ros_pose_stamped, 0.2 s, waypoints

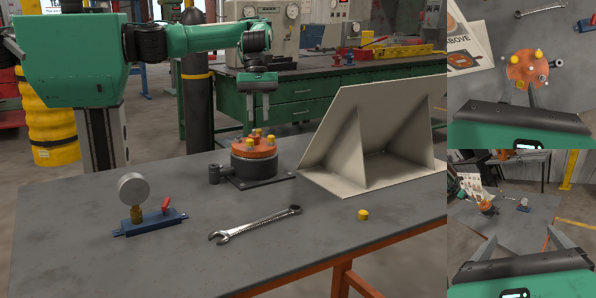R 444 -81 337, 47 71 -53, 82 -58 -4, 110. L 409 559 153, 38 -2 -92, -4 -100 0, 30. Base. Camera 1394 374 426, -94 8 -35, 9 100 -2
right_pose: {position: {x: 0.4438, y: -0.0814, z: 0.3366}, orientation: {x: -0.781, y: -0.393, z: -0.422, w: 0.239}}
right_gripper: {position: 0.1100}
left_pose: {position: {x: 0.4093, y: 0.5586, z: 0.1529}, orientation: {x: 0.981, y: -0.021, z: 0.195, w: 0.004}}
left_gripper: {position: 0.0299}
base: {forward: 0.0000, left: 0.0000, turn_left: 0.000}

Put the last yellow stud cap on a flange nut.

right_pose: {position: {x: 0.4443, y: -0.0815, z: 0.3363}, orientation: {x: -0.782, y: -0.393, z: -0.421, w: 0.239}}
left_pose: {position: {x: 0.4080, y: 0.5590, z: 0.1586}, orientation: {x: 0.981, y: -0.022, z: 0.194, w: 0.005}}
